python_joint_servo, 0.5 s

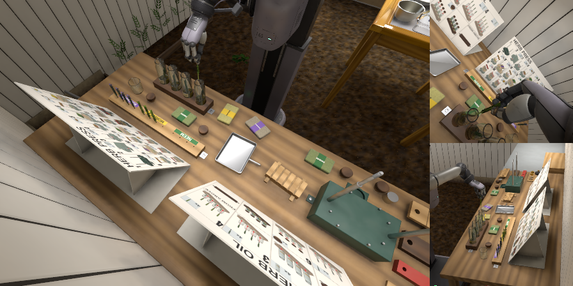R joints 138 46 70 118 91 76 -109, 460 -71 226, 1 0 -100, 100 0 1, 1, tips 12 32 104, 20 47 106, 5 45 104, -8 35 50. Torso joints 660. Base. Camera 863 277 652, -40 -28 -87, -58 82 0
arm.servo_j([2.407, 0.796, 1.221, 2.052, 1.586, 1.318, -1.908])
arm.gripper.move(0.001)
arm.move_thumb(0.012, 0.032, 0.104)
arm.move_index(0.020, 0.047, 0.106)
arm.move_middle(0.005, 0.045, 0.104)
arm.move_ring(-0.008, 0.035, 0.050)
torso.move(0.660)
base.move(0.000, 0.000, 0.000)

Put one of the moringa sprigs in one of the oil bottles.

arm.servo_j([2.375, 0.801, 1.188, 2.098, 1.528, 1.282, -1.858])
arm.move_thumb(0.013, 0.037, 0.103)
arm.move_index(0.019, 0.042, 0.104)
arm.move_middle(0.005, 0.044, 0.104)
